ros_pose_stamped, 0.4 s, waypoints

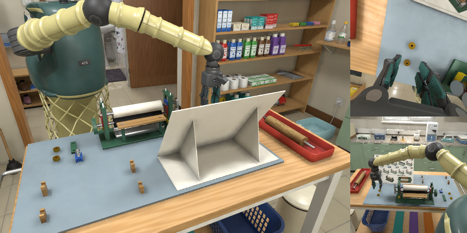R 779 348 973, 0 0 -100, -28 -96 1, 46. Base. Camera 1475 -445 1439, -68 57 -46, 64 77 0
pose: {position: {x: 0.7788, y: 0.3475, z: 0.9733}, orientation: {x: 0.990, y: -0.144, z: -0.001, w: 0.003}}
gripper: {position: 0.0457}
base: {forward: 0.0000, left: 0.0000, turn_left: 0.000}

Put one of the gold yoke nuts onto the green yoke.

pose: {position: {x: 0.7780, y: 0.3470, z: 0.9232}, orientation: {x: 0.989, y: -0.147, z: 0.003, w: -0.001}}
